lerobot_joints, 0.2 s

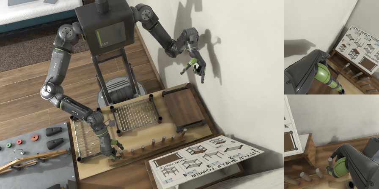R joints 61 38 -65 82 34 -50 98, 679 -183 176, 36 53 -77, 83 -56 0, 17, tips 15 24 124, 15 69 125, 7 43 74, -10 40 66, -21 39 60. L joints 27 29 17 126 39 -98 74, 500 306 344, 50 -64 -58, -72 -68 12, 72, tips 15 12 123, 16 -105 124, 6 -43 75, -10 -40 66, -22 -39 60. Torso joints 456. Base. Camera 922 -155 1208, -44 18 -88, 39 92 -1
{"right_j1.pos": 60.9, "right_j2.pos": 38.4, "right_j3.pos": -65.2, "right_j4.pos": 81.7, "right_j5.pos": 33.8, "right_j6.pos": -49.6, "right_j7.pos": 97.9, "right_grip.pos": 18, "right_thumb_x.pos": 14.9, "right_thumb_y.pos": 24.0, "right_thumb_z.pos": 124.3, "right_index_x.pos": 15.0, "right_index_y.pos": 69.3, "right_index_z.pos": 125.1, "right_middle_x.pos": 6.6, "right_middle_y.pos": 43.2, "right_middle_z.pos": 74.1, "right_ring_x.pos": -9.8, "right_ring_y.pos": 40.3, "right_ring_z.pos": 66.1, "right_little_x.pos": -21.3, "right_little_y.pos": 39.3, "right_little_z.pos": 59.5, "left_j1.pos": 27.3, "left_j2.pos": 28.6, "left_j3.pos": 16.9, "left_j4.pos": 125.8, "left_j5.pos": 39.3, "left_j6.pos": -98.4, "left_j7.pos": 73.9, "left_grip.pos": 75, "left_thumb_x.pos": 15.1, "left_thumb_y.pos": 12.3, "left_thumb_z.pos": 123.0, "left_index_x.pos": 15.6, "left_index_y.pos": -105.5, "left_index_z.pos": 123.8, "left_middle_x.pos": 6.0, "left_middle_y.pos": -43.2, "left_middle_z.pos": 74.8, "left_ring_x.pos": -9.7, "left_ring_y.pos": -40.3, "left_ring_z.pos": 66.2, "left_little_x.pos": -21.6, "left_little_y.pos": -39.1, "left_little_z.pos": 60.2, "t1.pos": 456.2, "forward.pos": 0.0, "left.pos": 0.0, "turn_left.pos": 0.0}

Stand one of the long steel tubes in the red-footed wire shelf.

{"right_j1.pos": 60.9, "right_j2.pos": 38.4, "right_j3.pos": -65.2, "right_j4.pos": 81.7, "right_j5.pos": 33.9, "right_j6.pos": -49.6, "right_j7.pos": 97.9, "right_grip.pos": 11, "right_thumb_x.pos": 14.9, "right_thumb_y.pos": 29.0, "right_thumb_z.pos": 124.3, "right_index_x.pos": 15.0, "right_index_y.pos": 65.3, "right_index_z.pos": 125.1, "right_middle_x.pos": 6.6, "right_middle_y.pos": 43.2, "right_middle_z.pos": 74.2, "right_ring_x.pos": -9.8, "right_ring_y.pos": 40.3, "right_ring_z.pos": 66.2, "right_little_x.pos": -21.0, "right_little_y.pos": 39.3, "right_little_z.pos": 59.6, "left_j1.pos": 28.4, "left_j2.pos": 28.1, "left_j3.pos": 14.6, "left_j4.pos": 124.2, "left_j5.pos": 38.6, "left_j6.pos": -97.0, "left_j7.pos": 72.9, "left_grip.pos": 59, "left_thumb_x.pos": 15.1, "left_thumb_y.pos": 0.8, "left_thumb_z.pos": 124.0, "left_index_x.pos": 14.6, "left_index_y.pos": -94.5, "left_index_z.pos": 124.8, "left_middle_x.pos": 5.9, "left_middle_y.pos": -43.0, "left_middle_z.pos": 75.5, "left_ring_x.pos": -9.9, "left_ring_y.pos": -40.1, "left_ring_z.pos": 66.6, "left_little_x.pos": -21.6, "left_little_y.pos": -38.8, "left_little_z.pos": 60.7, "t1.pos": 456.2, "forward.pos": 0.0, "left.pos": 0.1, "turn_left.pos": 0.0}
